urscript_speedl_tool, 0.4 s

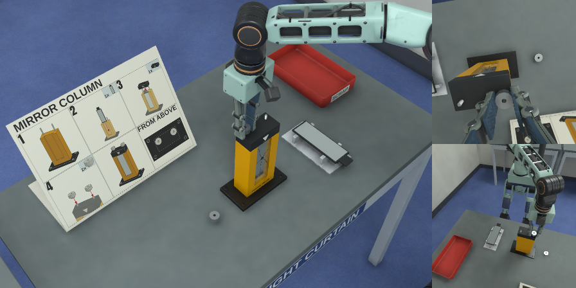R 65 886 830, -1 100 1, -67 0 -74, 24. Base. Camera 1128, 0 75 66, 100 0 0

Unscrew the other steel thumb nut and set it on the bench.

speedl(in_tool([0.005, -0.002, 0.008, 0.00, 0.01, 1.53]), a=5)
rq_move(184)
set_base([0.000, 0.000, 0.000])
